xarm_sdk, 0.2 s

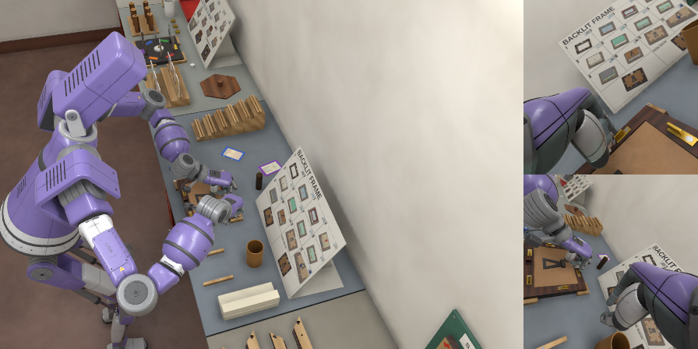R 460 -216 183, 7 7 -100, 70 71 9, 5, tips 15 32 125, 16 61 125, 6 43 74, -10 40 66. L 518 -9 38, 31 -8 -95, -92 24 -31, 0, tips 21 -44 80, 17 -48 124, 6 -43 75, -10 -40 66. Base. Camera 218 -1109 1388, 24 64 -73, 95 -31 4
right.set_servo_cartesian([459.9, -216.2, 183.0, 174.7, 0.0, 135.1])
right.set_gripper_position(41)
right.move_thumb(15.4, 32.3, 124.6)
right.move_index(15.7, 60.7, 125.4)
right.move_middle(5.9, 43.2, 73.9)
right.move_ring(-10.0, 40.4, 65.9)
left.set_servo_cartesian([517.6, -9.4, 37.8, -161.6, 0.1, -104.4])
left.set_gripper_position(0)
left.move_thumb(20.7, -43.8, 80.4)
left.move_index(17.4, -48.0, 124.5)
left.move_middle(6.2, -43.4, 74.6)
left.move_ring(-9.9, -40.2, 65.9)
base.move(0.0, 0.0, 0.0)

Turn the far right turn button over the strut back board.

right.set_servo_cartesian([459.6, -216.1, 183.1, 174.6, 0.0, 135.1])
right.set_gripper_position(39)
right.move_thumb(15.2, 31.8, 123.8)
right.move_index(15.5, 60.6, 125.4)
right.move_middle(5.8, 43.2, 74.0)
right.move_ring(-9.9, 40.4, 66.0)
left.set_servo_cartesian([499.5, -11.5, 36.8, -161.8, 0.1, -104.6])
left.move_thumb(20.8, -44.4, 80.5)
left.move_index(16.4, -49.0, 124.5)
left.move_middle(6.2, -43.2, 74.6)
left.move_ring(-9.7, -40.3, 65.7)
base.move(0.0, -0.2, 0.0)
